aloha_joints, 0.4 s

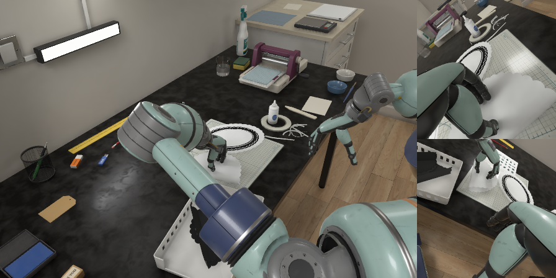R joints 97 39 -83 118 -93 77 -138, 451 -63 180, -22 -10 -97, 75 62 -23, 96, tips 15 -12 123, 21 106 124, 4 107 125, -13 107 122. L joints 116 35 -146 86 -41 17 153, 643 221 42, 2 -1 -100, -76 65 -2, 36, tips 15 -23 123, 21 -73 125, 4 -75 124, -13 -74 122. Torso joints 279. Camera -210 395 773, 80 -14 -59, -18 -98 -1
[2.023, 0.613, -2.553, 1.500, -0.724, 0.294, 2.674, 0.37, 0.015, -0.023, 0.123, 0.021, -0.073, 0.125, 0.004, -0.075, 0.124, -0.013, -0.074, 0.122, 1.700, 0.682, -1.446, 2.053, -1.625, 1.350, -2.404, 1.00, 0.015, -0.012, 0.123, 0.021, 0.106, 0.124, 0.004, 0.107, 0.125, -0.013, 0.107, 0.122, 0.279]

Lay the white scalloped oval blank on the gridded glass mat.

[1.908, 0.759, -2.438, 1.569, -0.746, 0.129, 2.534, 0.27, 0.016, -0.026, 0.123, 0.021, -0.068, 0.124, 0.004, -0.069, 0.124, -0.013, -0.066, 0.122, 1.700, 0.683, -1.446, 2.051, -1.624, 1.350, -2.406, 1.00, 0.015, -0.012, 0.123, 0.021, 0.106, 0.124, 0.004, 0.107, 0.125, -0.013, 0.107, 0.122, 0.279]
